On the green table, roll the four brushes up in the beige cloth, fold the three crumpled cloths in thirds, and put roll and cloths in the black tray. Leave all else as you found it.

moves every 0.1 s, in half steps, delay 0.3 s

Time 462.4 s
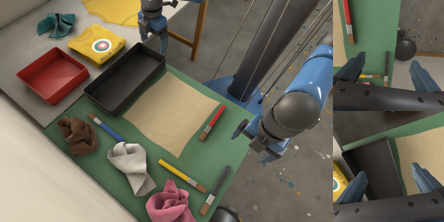C563 R486635396500600500574500432094e546600443 L563640297500600500574500432094e617593355

hold
B502498501
B507494503
B514489507
B520484510
B525479512
B529476514
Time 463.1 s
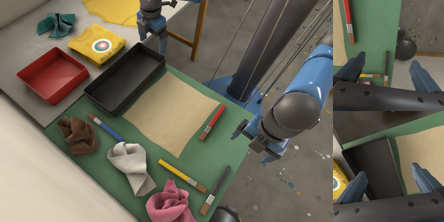C563 R485634395500600500574500433094e545600442 L562639297500600500574500433094e615593355

B531474516
B531474516
B530476515
R503498501 B527478514
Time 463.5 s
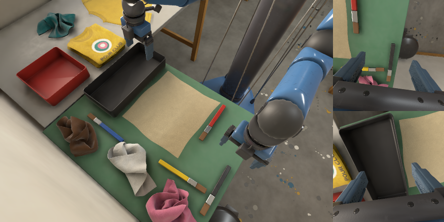C563 R471635387500600500577500436094e531600438 L552640292500600500577500436094e605593352

B523481512
B518485509
B512490506
B505496503
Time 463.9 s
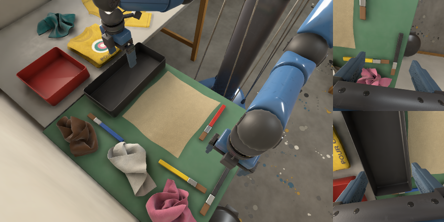C563 R457635378500600500580500440094e514600431 L542640287500600500580500439094e592593349

hold
hold
hold
hold
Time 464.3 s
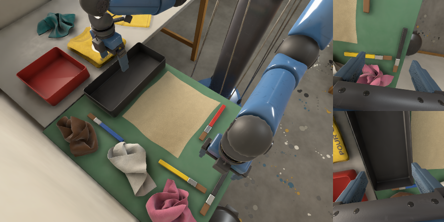C563 R452635374500600500581500441094e507600428 L538640285501600500580500441094e586593348

hold
R494504494500494500500 L496502497
R497502486500488500495 L501500497500500500496
R498502480500482500500 L504500495
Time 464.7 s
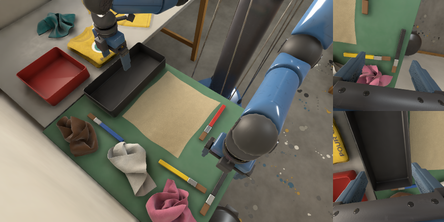C563 R453635375500600500581500441094e507600428 L539640285500600500580500441094e587593348

R497502479500480500492 L506500494500500500492
R494502476500478500500 L503502494
R492504473500476500496 L501502493500500500496
R491506471500472500500 L501502490
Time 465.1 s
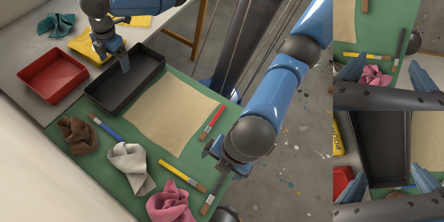C563 R452635371500600500586500449089e506600426 L539640284500600500580500441086e586593347

R492506468500470500495 L501502490500500500496
R493506467500470500500 L502502492
R493506465498468501495 L505504493500498500496
R492506464498466501500 L504504491
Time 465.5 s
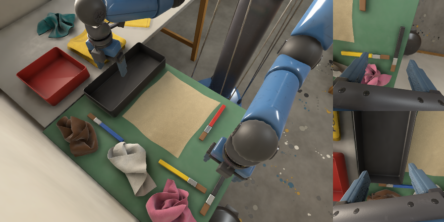C563 R450637365500600501595500468077e503598422 L540641282500600500580500441078e586592346

R491506462500464500495 L503502489500500500495
R491506462500464500500 L503502489
R491508462500464500495 L503504489500500500495
R490508460500464500500 L503502489
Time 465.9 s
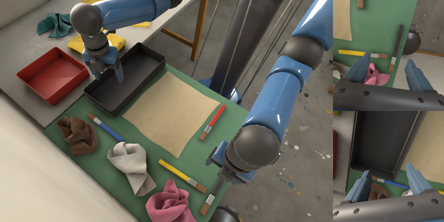C563 R449638357500600500600500492067e500596417 L540642280500600500581500441069e586592345

R490506460500464500495 L504502491498500501496
R491506462498464501500 L504502491
R492506464498464501496 L504504491500498500495
R492506464500466500500 L503502489
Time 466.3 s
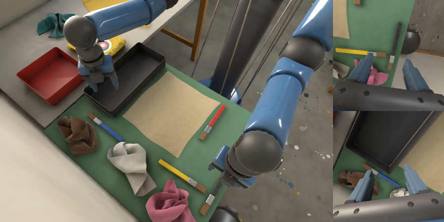C563 R446640348500600501598500520057e497592410 L541642277500600500581500441060e586591343

R492506464500468500495 L504502491500500500497
R490506465500468500500 L504502491
R491506466498468501497 L504504491500500500496
R493504470498470501500 L502502492
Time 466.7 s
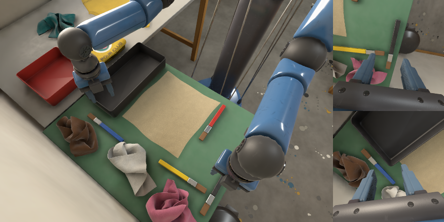C563 R444642340500600501589500546048e493587404 L542643275500600500581500442052e586590342

R494504472500474500496 L502500492500500500497
R495504473500476500500 L503502494
R494504476500478500500 L503502494
R494504481500480500500 L502502495
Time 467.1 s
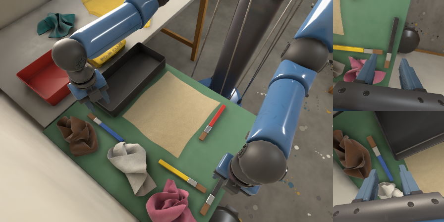C563 R442643332500600501574500567041e489580396 L543644273500600500581500442045e586589340

R495502482498484501497 L500500496500500500497
R497502486498488501500 L501500497
R497500490500490500500 L502500499
R500500496 L502500499
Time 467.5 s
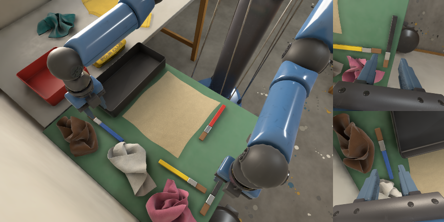C563 R441644328500600501564499577038e487576392 L543644272500600500581500442042e586589339

hold
hold
hold
hold
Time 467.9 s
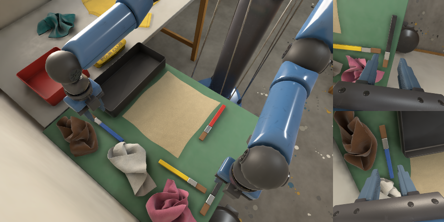C563 R441645326500600501559500581038e486573390 L543645271500600500581500442042e585589339

hold
L501498502
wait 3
R501502502 L501504502
R501516502e501518502 L500516500e500518500
R500532500e500536500 L500532500e500536500
R500546500e500544500 L500546500e500544500
